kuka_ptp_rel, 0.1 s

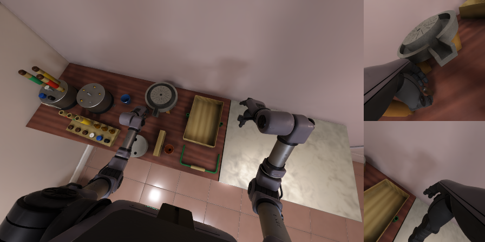R joints 19 19 121 -162 101 -170, 496 -216 1170, 0 0 -100, 100 0 0, 96, tips 15 -12 123, 26 105 124, 5 106 125, -16 106 122, -40 102 103. L joints -4 14 86 14 -46 -1, 455 363 861, 0 0 -100, -100 0 0, 32, tips 15 -23 124, 23 -70 126, 5 -71 125, -13 -71 122, -33 -71 110. Torso joints 718. Base. Camera 210 13 1722, 30 8 -95, 26 -97 0

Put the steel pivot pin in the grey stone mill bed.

L: GRIP(24.2)
L: SET_thumb({thumb_x 0.0, thumb_y -4.0, thumb_z 0.0})
L: SET_index({index_x -1.0, index_y 3.0, index_z 0.0})
L: SET_middle({middle_x 0.0, middle_y 3.0, middle_z 0.0})
L: SET_ring({ring_x 0.0, ring_y 3.0, ring_z 0.0})
L: SET_little({little_x 0.8, little_y 4.9, little_z 0.0})
